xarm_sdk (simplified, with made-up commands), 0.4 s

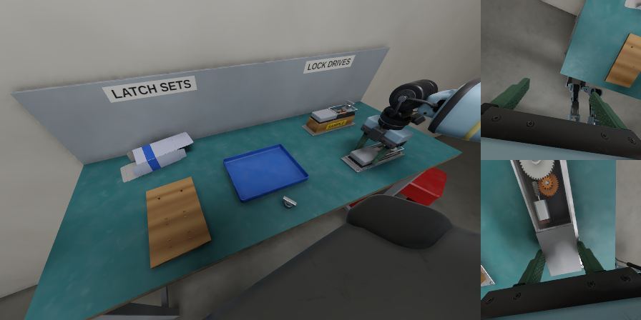R 362 -623 38, 0 0 -100, -99 10 0, 57. L 403 338 274, 0 0 -100, 0 -100 0, 110. Base. Head -28 46. Camera 206 -37 428, 62 -32 -72, -46 -89 0
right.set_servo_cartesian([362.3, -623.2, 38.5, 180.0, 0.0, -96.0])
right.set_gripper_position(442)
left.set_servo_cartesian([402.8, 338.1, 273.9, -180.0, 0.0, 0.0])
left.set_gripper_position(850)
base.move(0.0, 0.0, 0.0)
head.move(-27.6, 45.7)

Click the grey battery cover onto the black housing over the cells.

right.set_servo_cartesian([362.1, -623.2, 34.7, 179.9, 0.0, -96.0])
right.set_gripper_position(527)
base.move(-0.1, -0.1, 0.0)
